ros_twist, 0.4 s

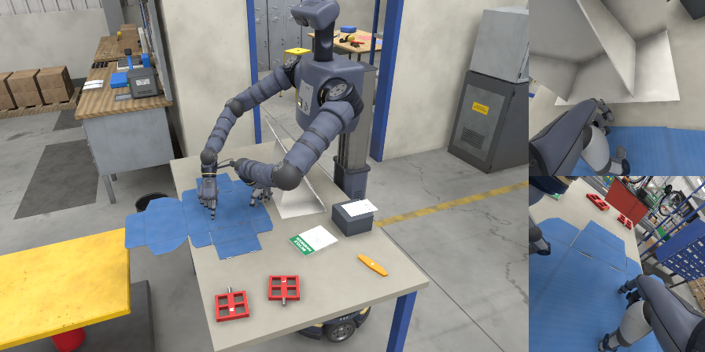R 527 29 835, 1 0 -100, 29 96 1, 61, tips 14 -5 124, 14 96 126, 6 45 63, -10 43 56, -22 42 51. L 334 57 829, 16 9 -98, 84 51 19, 29, tips 16 -16 107, 16 -77 108, 6 -43 74, -10 -41 66, -21 -39 59. Base. Camera 634 1272 1720, -22 -83 -51, -96 28 -5

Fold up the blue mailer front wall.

right_twist: {linear: {x: 0.000, y: 0.000, z: 0.000}, angular: {x: 0.00, y: 0.00, z: 0.00}}
right_gripper: {position: 0.045}
right_thumb: {thumb_x: 0.000, thumb_y: 0.000, thumb_z: 0.000}
right_index: {index_x: 0.000, index_y: 0.000, index_z: 0.000}
right_middle: {middle_x: 0.000, middle_y: 0.000, middle_z: 0.000}
right_ring: {ring_x: 0.000, ring_y: 0.000, ring_z: 0.000}
right_little: {little_x: 0.000, little_y: 0.000, little_z: 0.000}
left_twist: {linear: {x: 0.017, y: -0.001, z: -0.023}, angular: {x: 0.00, y: 0.00, z: 0.00}}
left_gripper: {position: 0.029}
left_thumb: {thumb_x: 0.000, thumb_y: 0.000, thumb_z: 0.000}
left_index: {index_x: 0.000, index_y: 0.000, index_z: 0.000}
left_middle: {middle_x: 0.000, middle_y: 0.000, middle_z: 0.000}
left_ring: {ring_x: 0.000, ring_y: 0.000, ring_z: 0.000}
left_little: {little_x: 0.000, little_y: 0.000, little_z: 0.000}
cmd_vel: {linear: {x: 0.000, y: 0.000}, angular: {z: 0.000}}
